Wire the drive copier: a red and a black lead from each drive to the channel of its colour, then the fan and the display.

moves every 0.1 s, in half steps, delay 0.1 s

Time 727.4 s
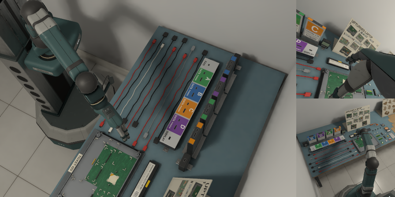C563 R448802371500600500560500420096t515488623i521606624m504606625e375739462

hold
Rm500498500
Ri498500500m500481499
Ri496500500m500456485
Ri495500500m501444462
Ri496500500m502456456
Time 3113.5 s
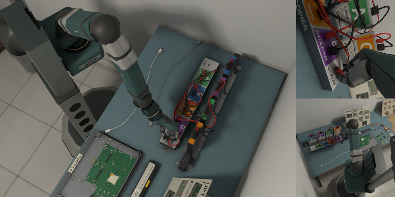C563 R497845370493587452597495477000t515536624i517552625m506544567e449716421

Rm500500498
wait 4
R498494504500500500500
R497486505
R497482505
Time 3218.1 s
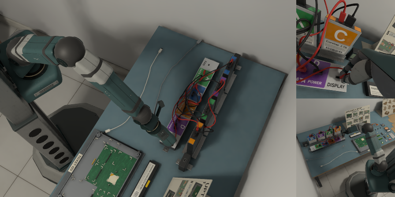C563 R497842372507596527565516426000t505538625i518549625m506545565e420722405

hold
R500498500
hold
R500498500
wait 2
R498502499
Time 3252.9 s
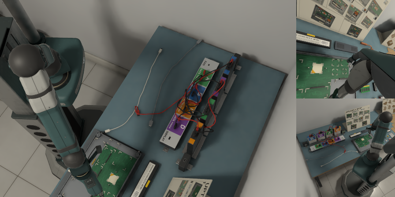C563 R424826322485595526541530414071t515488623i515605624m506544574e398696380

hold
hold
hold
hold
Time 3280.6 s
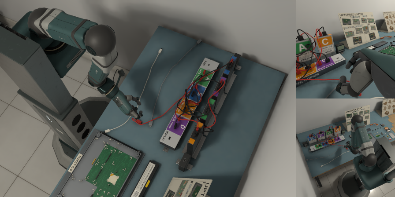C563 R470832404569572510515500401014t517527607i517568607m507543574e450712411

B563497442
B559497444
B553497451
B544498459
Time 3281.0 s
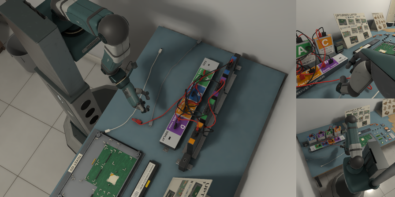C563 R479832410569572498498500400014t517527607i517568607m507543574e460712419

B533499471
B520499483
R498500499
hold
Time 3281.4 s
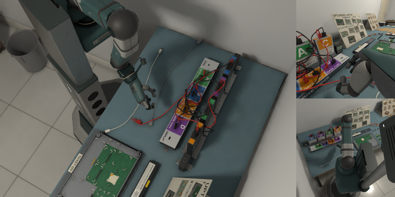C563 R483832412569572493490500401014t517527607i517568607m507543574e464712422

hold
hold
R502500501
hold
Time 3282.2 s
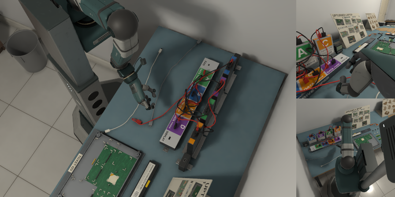C563 R483832411569572493490500401014t517527607i517568607m507543574e463714420

R443546455500522500500
R441544458500522500500
R446538466500520500500
R451534473500516500500
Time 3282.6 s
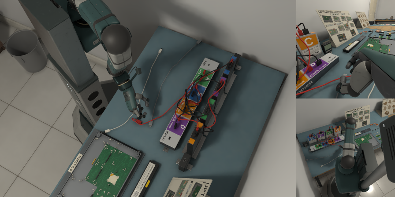C563 R471841402567572482475500403014t517527607i517568607m507543574e454724411

R457528479500514500500
R466522482500510500500
R480512491499506502500
hold
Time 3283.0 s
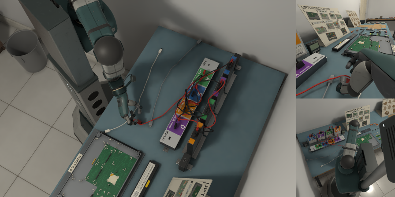C563 R463847398566572477466500406014t517527607i517568607m507543574e449729408

hold
hold
hold
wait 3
R495512497500502500500
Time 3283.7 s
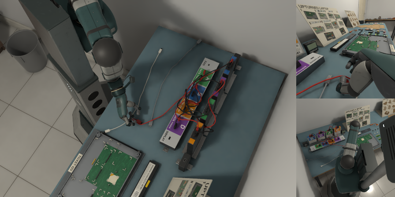C563 R463847398565572476466500406014t517527607i517568607m507543574e449729408

R491524495500504500500
R490528497
R491522499502502501500
R496512500
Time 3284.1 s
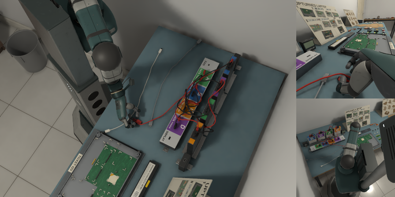C563 R461852397565572475464500407014t517527607i517568607m507543574e448734406

hold
hold
hold
R503500502500498500500t500505500i500495500
R508500502501496503500
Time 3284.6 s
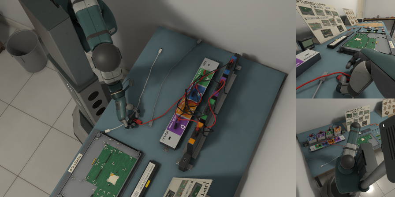C563 R461852397565572476464500407013t517527607i517567607m507543574e448735406

R511500502500494504500
R511500502501494503500t500500499i500499499
Rt501503498i501497498m500500498
Rt500498500i500499500m499500500
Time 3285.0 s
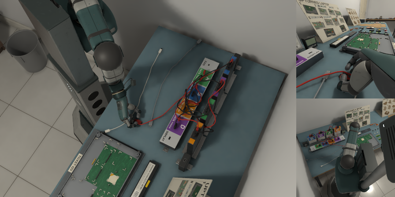C563 R463852397564574478467500405007t518531606i518563607m507543574e449734407

R500500500500500500500t500503499i501495499m500500499
Rt500500501i500500501m500500501
Rt500499501i500501501m500500501
Rt500499501i499502501
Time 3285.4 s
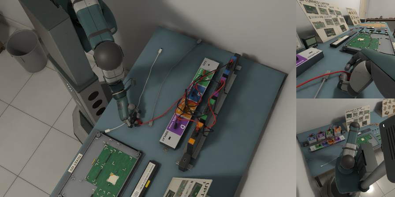C563 R463852397564574478467500405004t518532606i518561607m506543573e449734407

hold
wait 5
R499502506
R498504511501498503500
R498508508
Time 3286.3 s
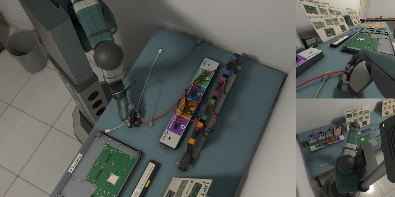C563 R463853398564574478468500405006t518532607i518562607m506543574e449734407

R499510502
R500512500
R500512500
R500512500
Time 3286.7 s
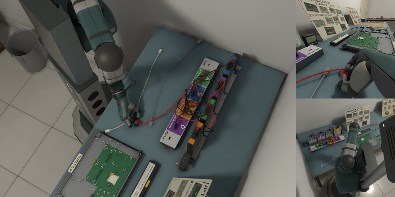C563 R463855399563575479468500405006t518532607i518562607m506543574e450737407

R500510500
R500508500
R500506500
R500504500
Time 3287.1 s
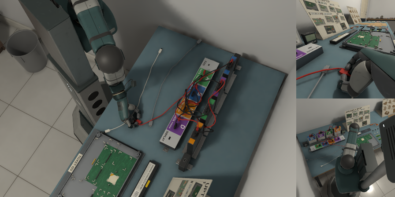C563 R463857399563575479468500405006t518532607i518562607m506543574e450739407

hold
Ri500500501
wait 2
Rt500505500
Ri500501500
hold
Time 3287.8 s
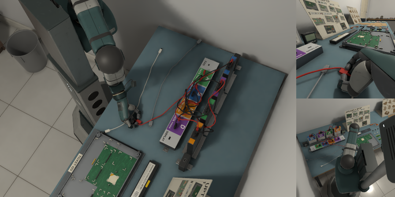C563 R463857399563575479468500405002t518535607i518562607m506543574e449739406

Rt500498500i499500500
Rt500501498i500496499m500500499
R500502500t500506496i501492497m500500497
Rt501510494i502489495
Rt501510495m500500497
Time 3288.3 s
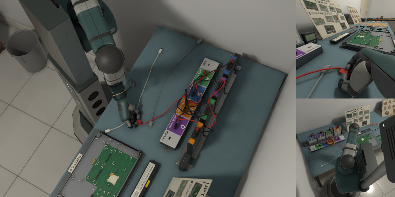C563 R463857399563575479468500405002t518535606i518561607m506543572e449739406

Rm500500497
Rm500500497
Ri502490495m500500497
Rm500500497
hold
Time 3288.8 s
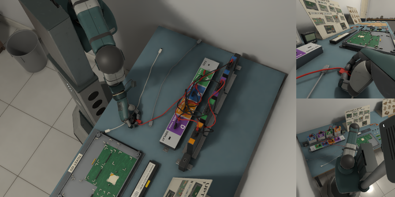C563 R463857399563575479468500405001t518535606i518561607m506543567e449739407

Rm500500497
hold
hold
Ri502489495m500501498
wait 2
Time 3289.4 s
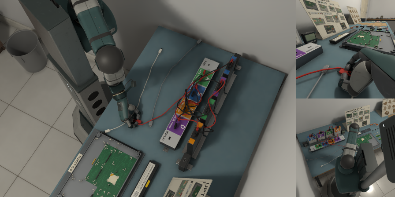C563 R463857399563575479468500405002t518535606i519560607m506544563e449739406

hold
R502498501
R502494501
R502490501t501509495i501491495m500501500
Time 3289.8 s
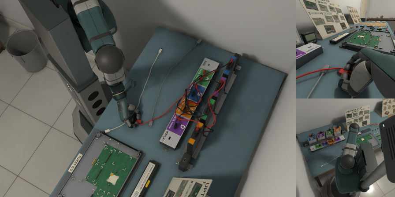C563 R463857399563575479468500405002t518535606i519560608m506545563e450738407

R500486500t501506497i501494497m500501499
R501482498t500504498i500495498
R500482500
R500480500
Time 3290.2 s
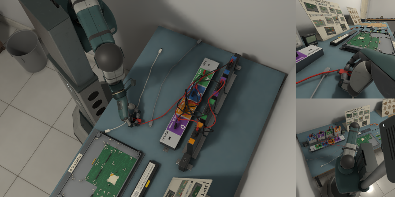C563 R463853399563575479468500405002t517535606i518560608m506545562e449735407

R500478500t501505498
hold
hold
hold
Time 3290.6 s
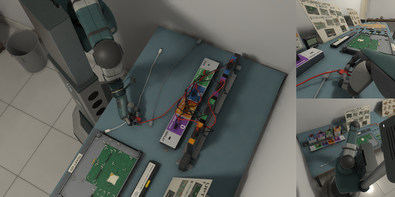C563 R463851399563575479468500405002t518535606i518560608m506545562e449732407

R513494510500492504500
R525488521500482512500
R535484532499474518500
R538484538498470520500
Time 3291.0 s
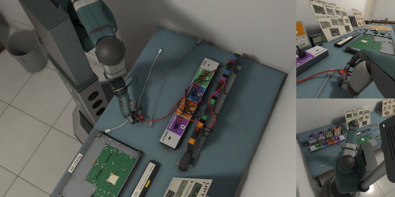C563 R467849403559579485479497402002t518535606i518560608m506545562e453728410

R543484541498468520500
R546484544499468518500
R547484546499466518500
R546486548499466518500t500506497i501494497m500500501
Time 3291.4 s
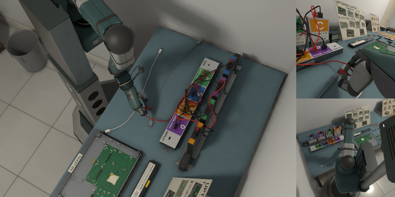C563 R475846412550587497504495400002t518535606i518560608m506545562e462720417

R547486546500466516500t501507496i502493496
R547488546498466515500t501508496i502491496
R547490546498466515500t501510495i502490495
R549492547498466515500t501511494i502489494
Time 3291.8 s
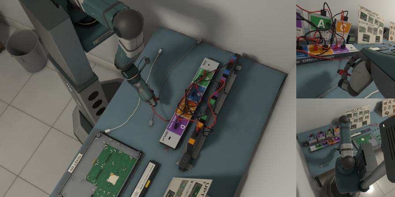C563 R484844422538592507529495404002t518535606i519560608m506545563e470713426

R549494547496466514500t501512494
R551496551497466512500
R555496556499466513500
R554496555500468512500t501510494i500490494
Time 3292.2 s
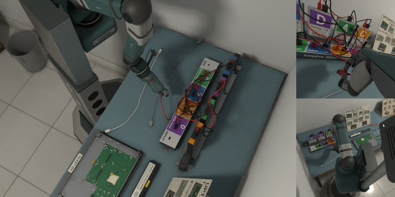C563 R494843433526596513552498415002t518535606i520559608m506546563e477708438

R533498538500480507500t501512494i500489494
R513498517501492503500
Rt501510495i501490495
R502500501t501506496i501493496m500500499
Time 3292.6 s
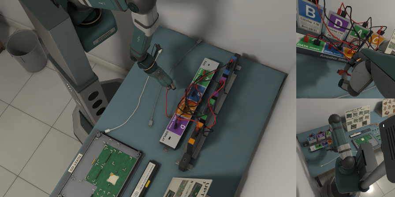C563 R498842437521597515560500420002t517535607i519560609m506546563e479705442

Rt501505497i501494497
hold
B497500503
B489500509
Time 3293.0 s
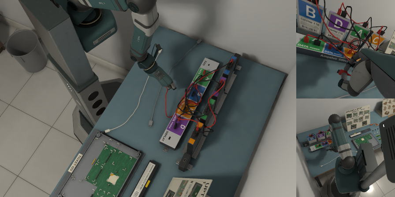C563 R499842438521597515560500420002t518535606i519560608m506545562e479706443

B477500518
B464499523
B453499529
R500500500 B445499536
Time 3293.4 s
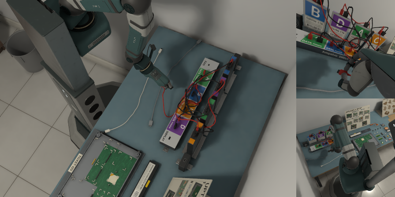C563 R491842437519597517567500426002t518535606i519559608m506545562e471706440

B440499542
B437499547
B435499549
B437499550
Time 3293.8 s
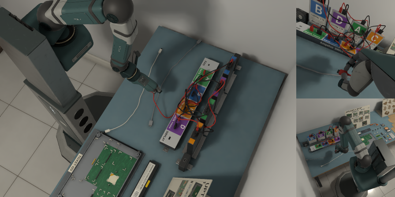C563 R477843431517597520577500437002t518535606i519560608m506545562e457706431

B441499548
R500500503 B448499544
B457499537
B468500528
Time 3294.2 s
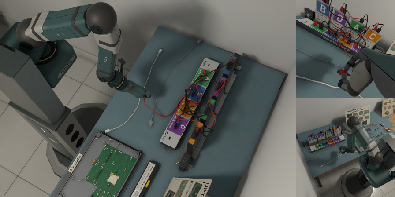C563 R465842425514596522585500447002t518535606i519560608m506545562e446706422

B480500517
R503500500 B491501508
hold
hold
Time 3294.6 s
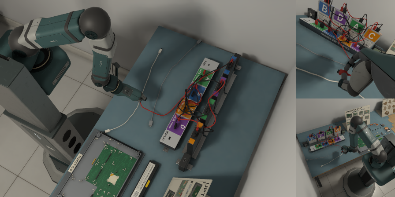C563 R463842423514597522586500449002t518535606i519560608m506545562e443706420

hold
R499500498
hold
hold
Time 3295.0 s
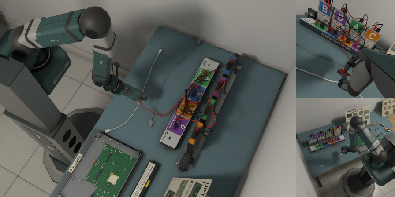C563 R463842423513597522586500450002t518535606i519560608m506545562e443706420

R503504498493490510500 B500500500
R506508495487478520500
R506506495485474524500t500506497m500500501
R505502496486472525500
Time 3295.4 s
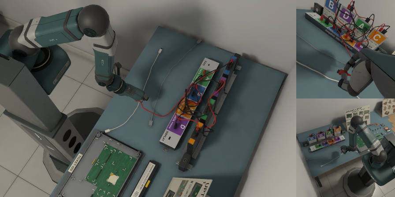C563 R463844422500599516592507461002t518535606i519560608m506545562e442703420

R506500495488472524500i501493496
R505500494488472524500i500495497
R505500494491472524500
R505500494491472524500
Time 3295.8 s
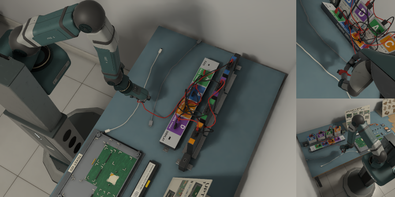C563 R464844420480598506596521479002t518535606i518560608m506546563e439699421

R505502494494470525500t500505498i501494497
R505502494494470525500
R506502495495470524500
R506502495498472524500
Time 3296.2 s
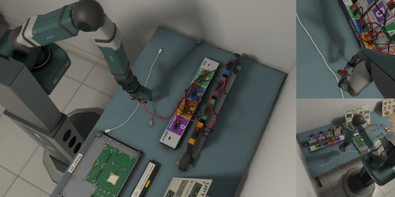C563 R464844419463593495593537499002t518535607i518559608m506546563e439698421

R505502494498472524500
R505502494500470523500
R504502495501470524500
R505502494501470524500
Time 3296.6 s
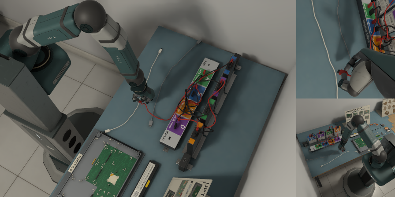C563 R464845417449585484583553518002t518535607i518559608m506546563e441701421

R505502494502470523500
R505502494504468522500
R506502495505468524500
R504504495507470522500
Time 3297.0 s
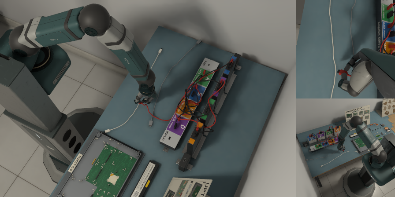C563 R465845415440576474566565538002t518535607i518559608m506546563e444706421

R504504495508472521500
R505502494508470521500
R504502495511470522500
R504502495511470522500
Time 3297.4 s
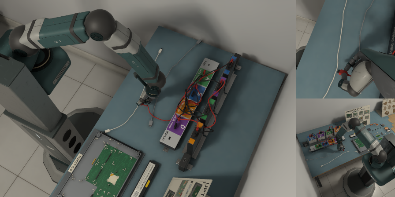C563 R466845414435568464545571554002t518535607i518559608m506546563e447712421

R506504495513472520500
R505504496514472522500
R504504495516472521500
R504502495516472521500
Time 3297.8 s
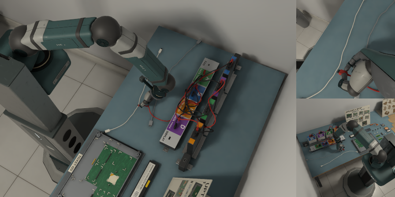C563 R467845412434561457520570569002t518535607i518559608m506546563e450721421

R504502495517472520500
R504504495518474521500
R504504495520474520500
R505504496522474519500
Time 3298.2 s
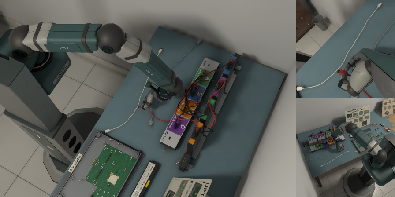C563 R467846410434558452495561579002t518535607i518559608m506546563e452730421

R505502496522476519500
R505502496523476520500
R504504495524476519500
R504504495526478518500t499506497
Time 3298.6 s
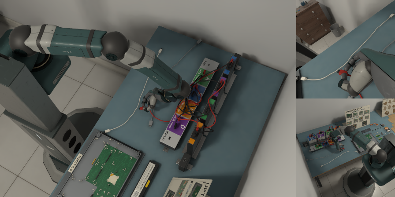C563 R468846409435557450473544586002t518535607i518559608m506546563e453741420

R505502496526478518500
R505502496528480517500t500506497
R502504496528480517500
R500502497529482516500
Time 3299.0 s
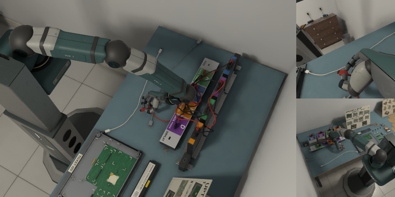C563 R469847408435559452455521587002t517535607i518559608m506546563e452754420

R496502495530482513500
R491500492530484510500
R480500487521490502500
R476498485514496495500
